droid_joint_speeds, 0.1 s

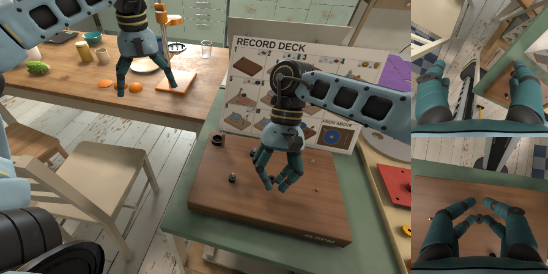R joints 104 -2 -110 61 -48 102 128, 414 12 97, -48 -15 -86, -34 94 2, 11, tips 19 -14 131, 19 13 131, -19 14 131, -19 -14 131. L joints 126 65 -108 90 -75 105 -20, 468 380 214, -1 0 -100, 71 -70 -1, 112, tips 19 66 131, 19 -66 131, -19 -66 131, -19 66 131. Torso joints 650. Base. Camera 126 39 492, 62 31 -72, 45 -89 0

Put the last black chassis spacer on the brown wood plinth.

[0.00, -0.01, 0.00, -0.01, 0.00, 0.00, 0.00, 0.90, 0.000, 0.000, 0.000, 0.000, 0.000, 0.000, 0.000, 0.000, 0.000, 0.000, 0.000, 0.000, 0.00, 0.00, 0.00, -0.01, 0.00, 0.00, -0.01, 0.00, 0.000, 0.000, 0.000, 0.000, 0.000, 0.000, 0.000, 0.000, 0.000, 0.000, 0.000, 0.000, 0.000, 0.000, 0.000, 0.00]
